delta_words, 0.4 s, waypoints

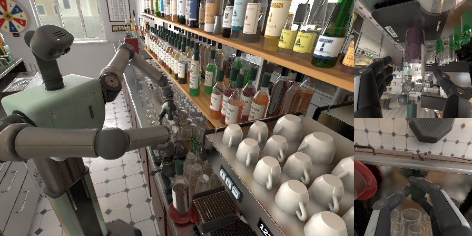R -31 808 699, 7 100 3, -49 1 87, 27, tips 0 -13 143, 23 -1 146, 0 32 147, -23 2 146. L -43 672 1042, 6 59 -81, 100 -1 6, 89, tips 0 55 145, 23 -53 147, 0 -52 147, -23 -53 147. Camera 850, 0 52 86, 100 0 0

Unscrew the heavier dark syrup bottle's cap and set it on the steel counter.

R right 0 close 15t500516493i500504502m500471491r500500500 L up 1 away 4 tipaway 0 open 1t500500500i500500500m500500500r500499500
